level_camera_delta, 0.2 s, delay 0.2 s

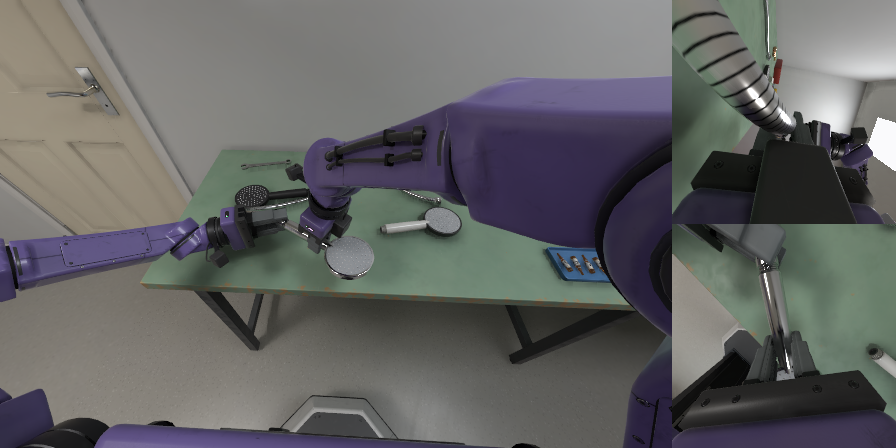R -35 423 318, -17 98 11, 55 0 84, 24. L -121 425 380, 96 1 27, 1 -100 0, 23. Camera 522, 0 76 65, 100 0 0

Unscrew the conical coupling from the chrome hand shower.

R501499500500501500476 L498502501460499527477
